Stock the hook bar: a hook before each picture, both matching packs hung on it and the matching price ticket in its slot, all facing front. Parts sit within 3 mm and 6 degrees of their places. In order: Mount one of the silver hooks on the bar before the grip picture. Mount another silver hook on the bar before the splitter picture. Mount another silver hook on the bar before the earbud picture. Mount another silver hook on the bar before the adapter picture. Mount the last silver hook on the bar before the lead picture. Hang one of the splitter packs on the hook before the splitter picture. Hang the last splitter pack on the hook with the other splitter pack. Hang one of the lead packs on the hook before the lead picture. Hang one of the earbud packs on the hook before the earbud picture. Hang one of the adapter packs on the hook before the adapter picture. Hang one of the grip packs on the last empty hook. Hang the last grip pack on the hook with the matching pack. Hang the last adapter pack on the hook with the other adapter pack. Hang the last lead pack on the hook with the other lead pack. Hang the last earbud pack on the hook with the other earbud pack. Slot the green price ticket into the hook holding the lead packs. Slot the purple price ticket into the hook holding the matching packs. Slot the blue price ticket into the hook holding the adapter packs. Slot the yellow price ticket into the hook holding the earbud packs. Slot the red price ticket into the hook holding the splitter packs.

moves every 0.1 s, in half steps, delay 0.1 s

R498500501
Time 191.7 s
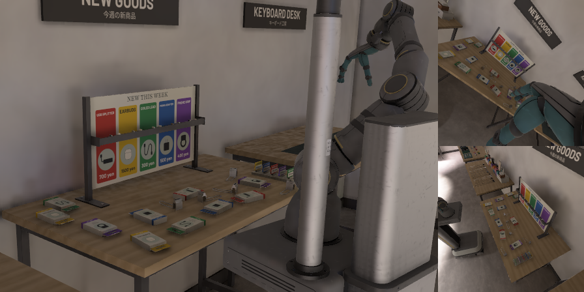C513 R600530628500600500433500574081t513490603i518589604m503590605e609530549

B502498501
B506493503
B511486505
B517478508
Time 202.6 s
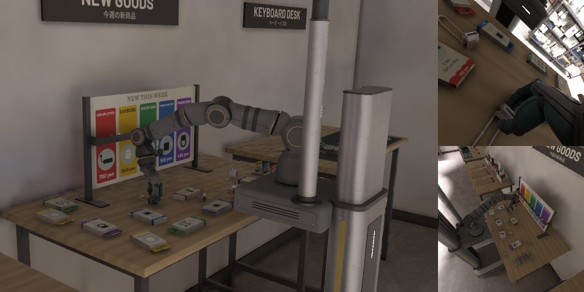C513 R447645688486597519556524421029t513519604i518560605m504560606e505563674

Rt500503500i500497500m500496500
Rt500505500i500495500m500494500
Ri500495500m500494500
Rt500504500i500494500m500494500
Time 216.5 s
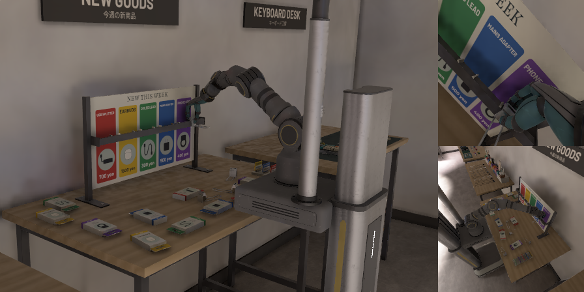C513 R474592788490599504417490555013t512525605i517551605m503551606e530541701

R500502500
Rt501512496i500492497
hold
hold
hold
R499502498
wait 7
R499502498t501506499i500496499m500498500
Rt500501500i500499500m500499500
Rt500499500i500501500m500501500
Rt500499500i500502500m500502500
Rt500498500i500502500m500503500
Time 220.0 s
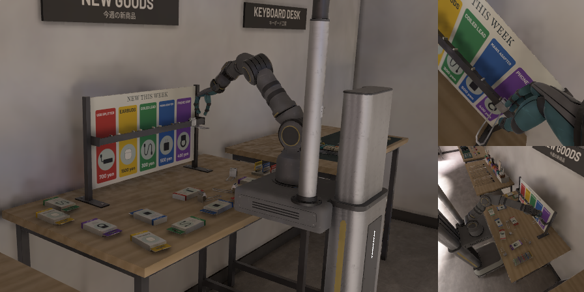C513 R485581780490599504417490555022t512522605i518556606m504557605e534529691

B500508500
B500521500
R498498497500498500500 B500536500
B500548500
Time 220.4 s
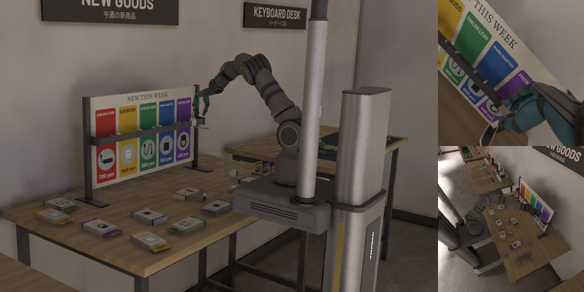C513 R482581776490599504417490555022t512522605i518556606m504557605e532529689

B500557500
B500562500
B501563500
B501559500
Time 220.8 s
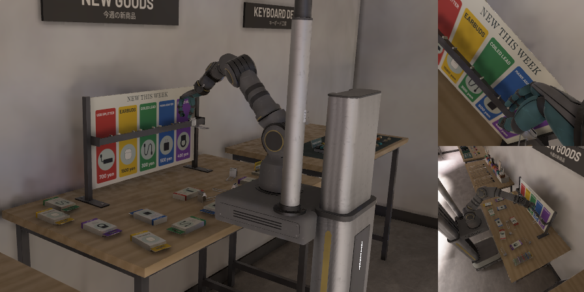C513 R468581756490599504417490554022t512522605i518556606m504557605e520529671

B500550500
B500539500
B500525500
hold
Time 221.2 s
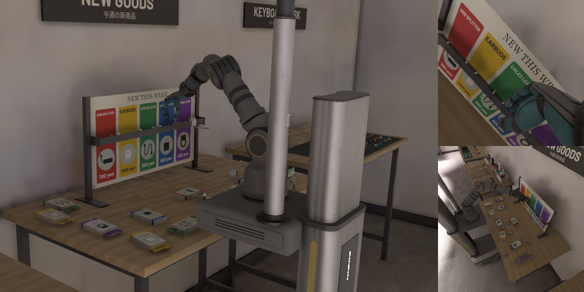C513 R456581740490599504417490554022t512522605i518556606m504557605e507529653

hold
hold
hold
hold
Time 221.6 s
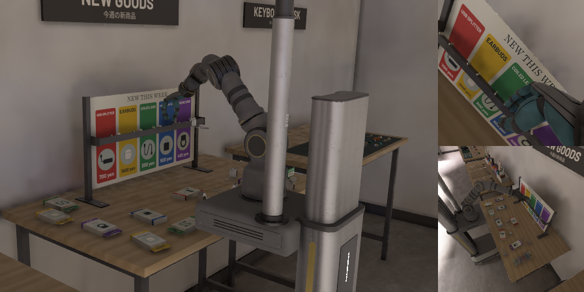C513 R456581740490599504417490554022t512522605i518556606m504557605e506529651

hold
hold
R504514489500498500500t500497500i500503500m500503500
R511528474497494500500t500496500i500504500
R519548455494480499500
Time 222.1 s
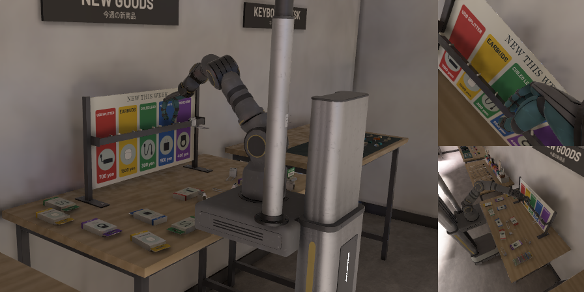C513 R456582739490599504417490554023t512522605i518557606m504557605e506529651

R526562442492466499500
R535572431488450497500
R543574427485440497500
R550576427483434498500
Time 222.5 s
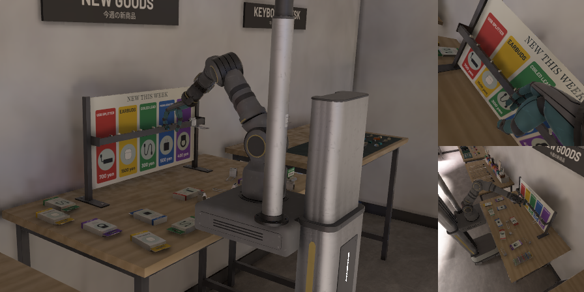C513 R460591730491600498409492540029t512518605i518560606m504560606e509527650

R555576428483430498500
R564578429484430499500
R570580430484430499500
R573582434484430502500e496538541
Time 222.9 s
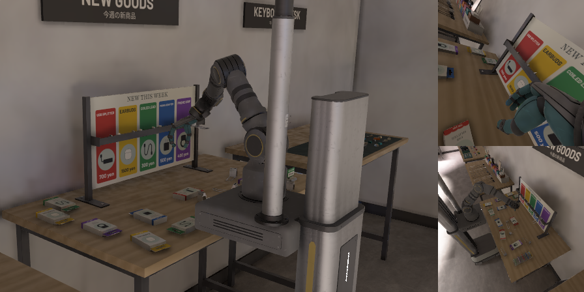C513 R469604717495599487400496503029t512518605i518560606m504560606e511529655

R572586440484430502500
R568586448486432501500
R563584454488434501500
R553580464491446502500
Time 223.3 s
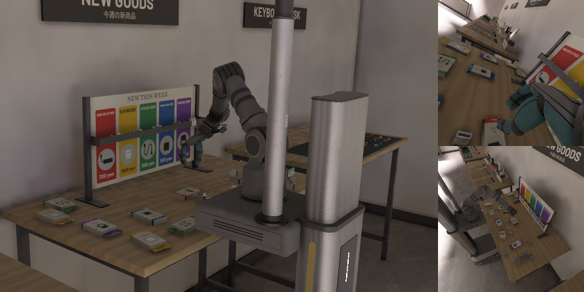C513 R481618706501598478407493463029t512518605i518560606m504560606e510535662

R542574476494458502500
R526562485496474501500
R514550492497484500500
R506530498
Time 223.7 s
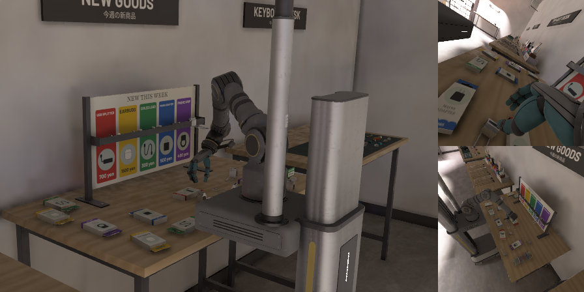C513 R489631701507597475421490440029t512518605i518560606m504560606e509543668

R502516499
R500504500
hold
hold
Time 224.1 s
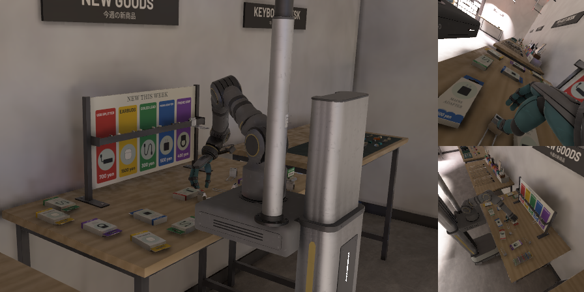C513 R490635701508596475423490437029t512518605i518560606m504560606e509546670

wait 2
R501508502
R501520502
R502536503
R501544502
R501544502
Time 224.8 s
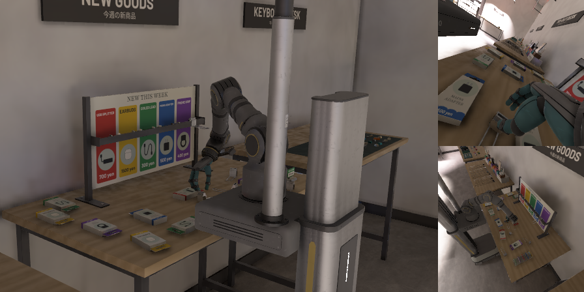C513 R490638701508596475423490437029t512518605i518560606m504560606e509548671

R501536502e491522504
hold
R500510500
hold
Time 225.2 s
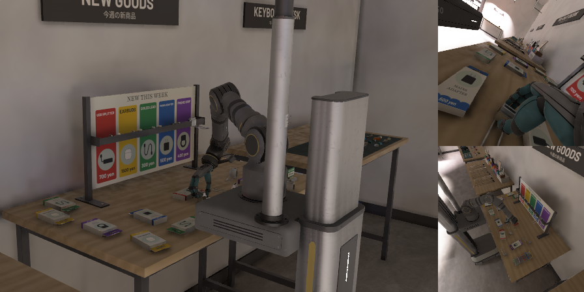C513 R490645701508596475423490437029t512518605i518560606m504560606e508552672

Rt500504500i500496500m500497500
Rt500506500i500494500m500494500
Rt500506500i500494500
Rt500505500i500494500m500494500
